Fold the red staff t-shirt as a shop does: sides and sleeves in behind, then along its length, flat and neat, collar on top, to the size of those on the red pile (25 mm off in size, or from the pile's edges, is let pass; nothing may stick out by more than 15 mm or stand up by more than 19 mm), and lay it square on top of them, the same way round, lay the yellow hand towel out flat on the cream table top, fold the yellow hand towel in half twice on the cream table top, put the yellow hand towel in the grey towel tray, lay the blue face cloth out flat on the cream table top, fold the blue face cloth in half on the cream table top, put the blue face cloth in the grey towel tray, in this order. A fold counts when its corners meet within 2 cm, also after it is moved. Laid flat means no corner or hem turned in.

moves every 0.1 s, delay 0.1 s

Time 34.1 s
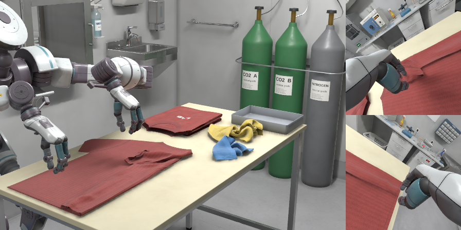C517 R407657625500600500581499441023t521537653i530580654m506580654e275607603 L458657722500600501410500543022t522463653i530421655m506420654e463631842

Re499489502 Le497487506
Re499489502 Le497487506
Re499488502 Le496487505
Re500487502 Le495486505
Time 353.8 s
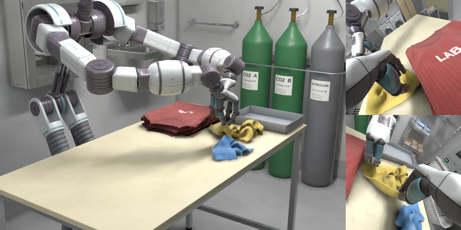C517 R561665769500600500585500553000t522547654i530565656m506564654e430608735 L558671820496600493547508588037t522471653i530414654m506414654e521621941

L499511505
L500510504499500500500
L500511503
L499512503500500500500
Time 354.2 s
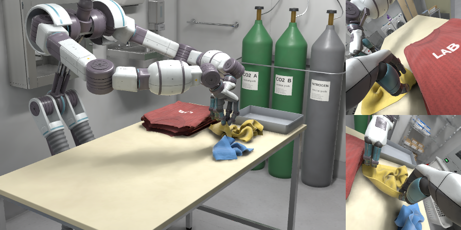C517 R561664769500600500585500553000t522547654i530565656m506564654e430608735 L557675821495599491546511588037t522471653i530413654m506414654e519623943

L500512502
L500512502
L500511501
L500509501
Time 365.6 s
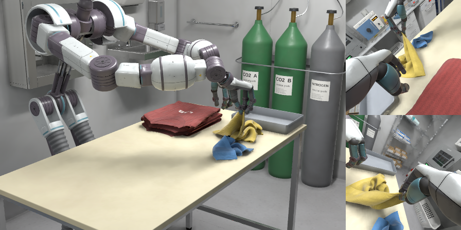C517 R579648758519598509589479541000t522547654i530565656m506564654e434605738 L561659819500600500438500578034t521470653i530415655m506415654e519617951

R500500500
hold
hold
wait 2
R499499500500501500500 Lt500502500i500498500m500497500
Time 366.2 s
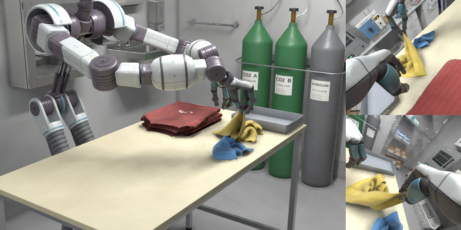C517 R579648758519598509589479541000t522547654i530565656m506564654e434605738 L561659818501600500436501577034t521470653i530415655m506415654e519617951

R497497500500502501500 Lt500505500i500495500m500494500
R494493501500503501500 L501499501500499500500t500507500i500493500m500492500
R492490501499504501500
R489489500499506501500 L501498501500499500500
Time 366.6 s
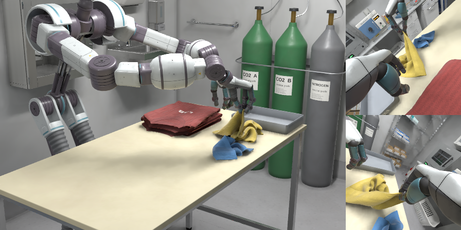C517 R577646758518598508590480538000t522547654i530565656m506564654e432603735 L561659819500600500436500577046t521475653i530409655m506408654e519617951

R487488501500507502500 L501498501500499500500
R485488501500508503500 L501498501500498500500
R484486502500508502500 L501498501
R483485501499509502500 L502498501501498500500
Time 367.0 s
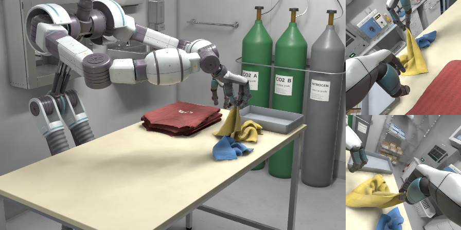C517 R572642758516599505594483529000t522547654i530565656m506564654e428600730 L562658819500600500434500575049t521477653i530407655m506406654e519617951

R483486501499509503500e488486488 L502498501501498500500
R483487501500510503500e489486489 L501498501500498500500
R483489501500510503500 L502498502500498500500
R483491501500509503500 L502498502500498500500
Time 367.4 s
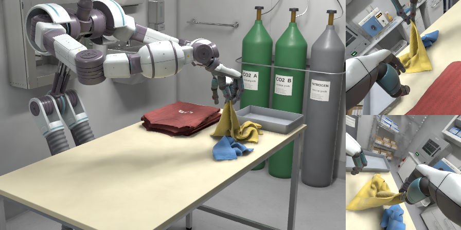C517 R565635759514599502598486516000t522547654i530565656m506564654e422595725 L562657819500600500432500574049t521477653i530407655m506406654e519616951

R484492501500509503500 L502497502500497500500
R483494500500509502500 L502497502500497500500
R483495501500509502500 L502498501500498500500
R481496500500511503500 L502498501500498500500
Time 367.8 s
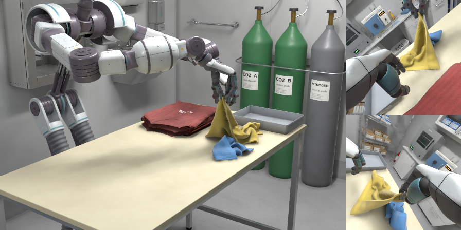C517 R557632759510599501599490502000t522547654i530565656m506563654e417593721 L563656820500600500429500571049t521477653i530407655m506406654e519616951

R479496500500512503500 L501498502500498500500
R478496500500512503500 L501497502500498500500
R478496499500513503500e490493493 L502497501501498500500
R478497499501513503500 L502498501501498500500
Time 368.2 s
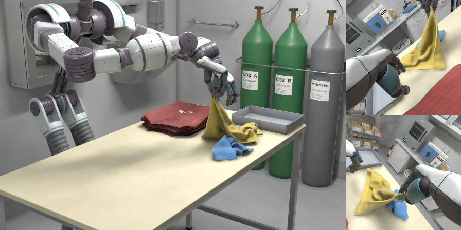C517 R548630759507600499598493484000t522547654i530565656m506564654e413592718 L564655821500600500427500569049t521477653i530407655m506406654e519616951

R479497499501512503500 L501499501500498500500
R480498499501512503500 L501499501500498500500
R481498500500511503500 L501498501
R484498500500509503500 L501498501500499500500
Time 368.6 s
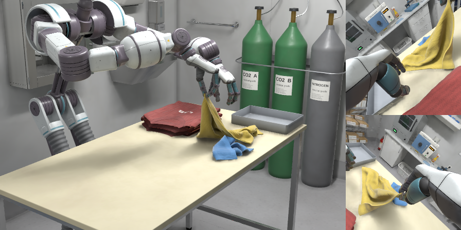C517 R538629758503600500594497466000t521547654i530565655m506564654e409590716 L565654821500600500425500566049t521477653i530407655m506406654e520616950

R487498500500507502500 L501499501500499500500
R491499499500505502500
R494500500500504501500
hold
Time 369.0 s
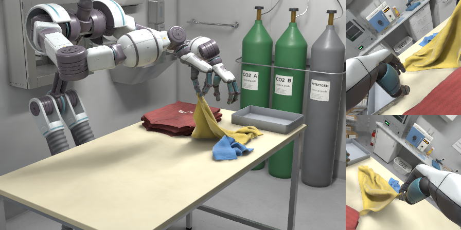C517 R532629758501600500589499455000t521547654i530565655m506564654e407590715 L565654822500600500424500566049t521477653i530407655m506406654e520616951

R499500500
R500500500500500501500
hold
hold
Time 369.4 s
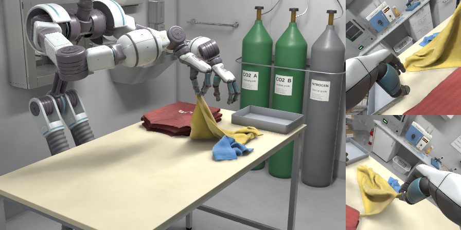C517 R532629758500600500589500453000t521547654i530565655m506564654e407590715 L565654822500600500424500566049t521477653i530407655m506406654e520616950

hold
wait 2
B500497500
B500493500
B500488500
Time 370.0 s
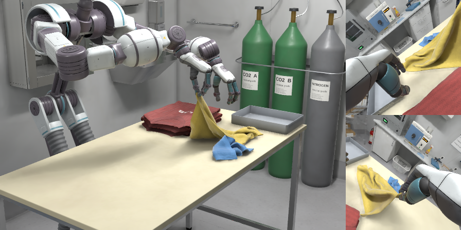C517 R531629758500600500589500454000t521547654i530565655m506564654e407590715 L565654822500600500424500566049t521477653i530407655m506406654e519616950

B500484500
B500481500
B500478500
B500475500
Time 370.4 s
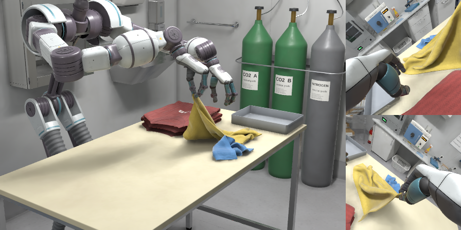C517 R527629752500600500589500453000t521547654i530565655m506564654e403590710 L560654815500600500424500566049t521477653i530407655m506406654e516616945

B500472500
B500469500
B500467500
B500465500
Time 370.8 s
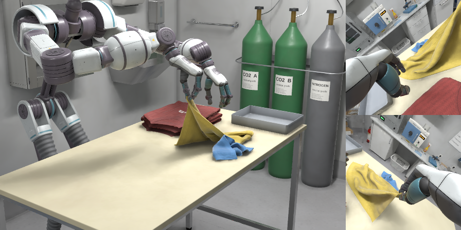C517 R520629742500600500589500454000t521547654i530565655m506564654e396590700 L553654805500600500424500566049t521477653i530407655m506406654e509616935

B500463500
B500462500
B500462500
B500462500
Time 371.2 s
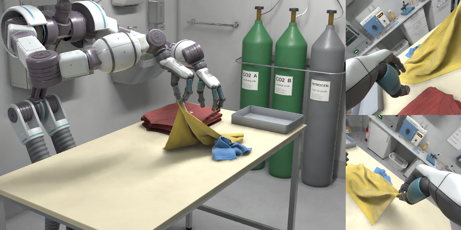C517 R509629727500600500589500454000t521547654i530565655m506564654e385590684 L542654790500600500424500566049t521477653i530407655m506406654e497616919

B500462500
R500500500 B500463500
B500464500
B500465500
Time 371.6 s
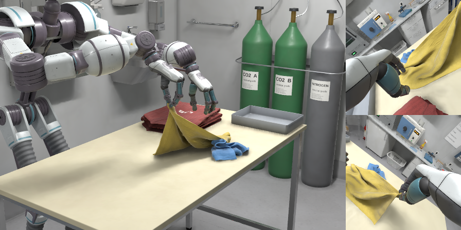C517 R500629715500600500589500454000t521547654i530565655m506564654e377590674 L534654779500600501424500566049t521477653i530407655m506406654e490616909

B500466501
B500469501
B500472500
L501500501 B500475499
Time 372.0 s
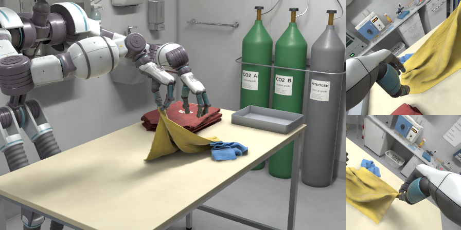C517 R492629703500600500589500454000t521547654i530565655m506564654e369590662 L525653767500600501424500565049t521477653i530407655m506406654e481616897

B500477500
B500481500
B500485500
B500489500
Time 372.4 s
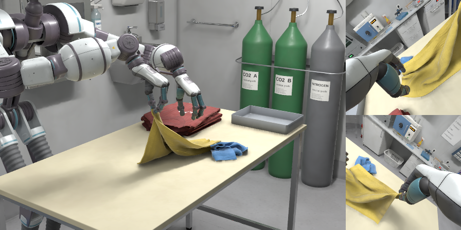C517 R487629696500600500589500454000t521547654i530565655m506564654e363590654 L520653760500600501424500565049t521477653i530407655m506406654e475616889

B500492500
hold
hold
hold
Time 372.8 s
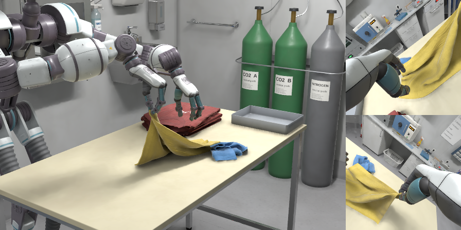C517 R485629693500600500589500454000t521547654i530565655m506564654e361590651 L518653757500600501424500566049t521477653i530407655m506406654e473616886

hold
hold
hold
hold
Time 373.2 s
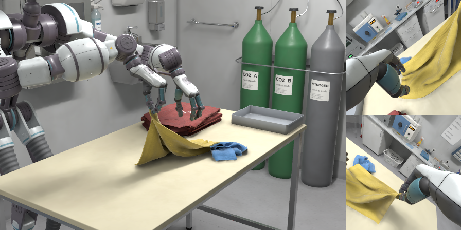C517 R485629694500600500589500454000t521547654i530565655m506564654e361590651 L519654758500600500424500566049t521477653i530407655m506406654e473616886

hold
hold
R501500499500498500500 L499500500500501500500t500496500i500503500m500502500
R502500498500497500500 L497500499500502500500i500505500m500505500
R503501496500494500500 L494500497500504500500t500499500i500501500m501500500
